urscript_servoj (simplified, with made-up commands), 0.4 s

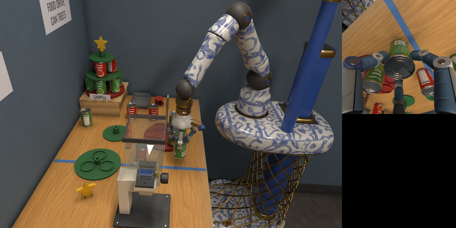R joints -31 29 2 118 -3 34 9, 401 218 113, 1 0 -100, 90 43 1, 47, tips 0 -31 146, 28 16 146, -27 15 146. Torso joints 574. Base. Camera 447 1103 797, 0 -85 -53, -100 -3 5
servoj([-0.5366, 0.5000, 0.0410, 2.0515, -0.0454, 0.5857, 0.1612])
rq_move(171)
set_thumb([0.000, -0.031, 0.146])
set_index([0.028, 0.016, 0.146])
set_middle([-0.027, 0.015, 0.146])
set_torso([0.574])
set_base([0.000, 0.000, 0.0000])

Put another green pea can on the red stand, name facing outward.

servoj([-0.2329, 0.6100, 0.1974, 1.8442, -0.1770, 0.7006, -0.5304])
rq_move(197)
set_thumb([0.000, -0.019, 0.141])
set_index([0.012, 0.006, 0.140])
set_middle([-0.012, 0.007, 0.140])
set_base([0.000, 0.000, 0.0001])
